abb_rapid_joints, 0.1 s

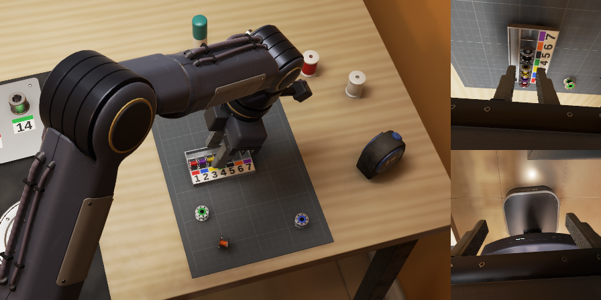R joints -45 26 -3 89 -14 79 47, 376 19 215, 0 0 -100, 0 -100 0, 110. L joints 21 35 -12 78 -22 75 -26, 413 478 38, -32 3 -95, -10 -99 0, 28. Torso joints 427. Camera 207 -69 1042, 19 47 -86, 94 -35 2
T_ROB_R: MoveAbsJ [-45.1,26.3,-2.7,88.9,-13.7,79.0,46.9], vmax, fine, tool0;
T_ROB_R: g_MoveTo 110.0;
T_ROB_L: MoveAbsJ [20.9,34.8,-11.7,77.8,-22.0,74.8,-26.3], vmax, fine, tool0;
T_ROB_L: g_MoveTo 27.9;
Set_torso [426.5];

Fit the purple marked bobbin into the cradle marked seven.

T_ROB_L: MoveAbsJ [21.6,32.8,-12.2,81.7,-22.6,72.5,-26.7], vmax, fine, tool0;
